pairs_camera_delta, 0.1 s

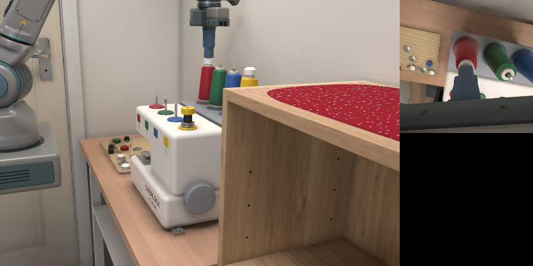R 25 -218 1118, 0 96 27, 65 21 -73, 0. Camera 1160, 2 -96 -27

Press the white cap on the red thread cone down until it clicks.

position x=+0 y=-1 z=+0 rotation rx=-0.1 ry=-0.1 rz=+0.5
